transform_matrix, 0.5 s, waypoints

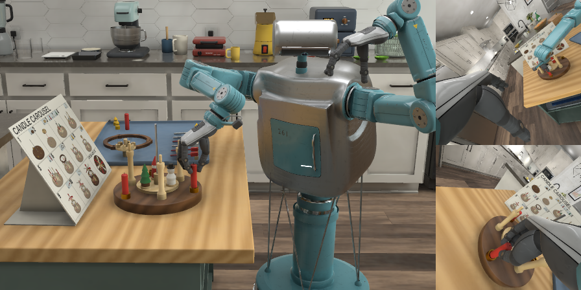R 641 -29 102, 2 -2 -100, 82 -57 3, 10, tips 15 33 124, 24 59 125, 6 58 125. L 420 316 381, 23 -11 -97, -87 42 -26, 96, tips 15 12 123, 21 -106 124, 4 -106 125. Base. Camera 1701 994 626, -72 -63 -30, -66 75 0
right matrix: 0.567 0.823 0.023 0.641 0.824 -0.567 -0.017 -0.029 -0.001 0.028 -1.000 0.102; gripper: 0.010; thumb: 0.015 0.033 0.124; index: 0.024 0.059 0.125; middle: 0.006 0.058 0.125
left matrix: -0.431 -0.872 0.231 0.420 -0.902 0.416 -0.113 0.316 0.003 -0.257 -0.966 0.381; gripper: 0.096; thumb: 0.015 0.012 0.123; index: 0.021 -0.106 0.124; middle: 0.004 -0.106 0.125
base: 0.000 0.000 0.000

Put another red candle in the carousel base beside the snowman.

right matrix: 0.567 0.823 0.023 0.641 0.824 -0.567 -0.017 -0.030 -0.001 0.028 -1.000 0.089; gripper: 0.000; thumb: 0.015 0.042 0.121; index: 0.023 0.053 0.123; middle: 0.006 0.054 0.123
left matrix: -0.431 -0.872 0.231 0.421 -0.902 0.416 -0.113 0.316 0.003 -0.257 -0.966 0.381
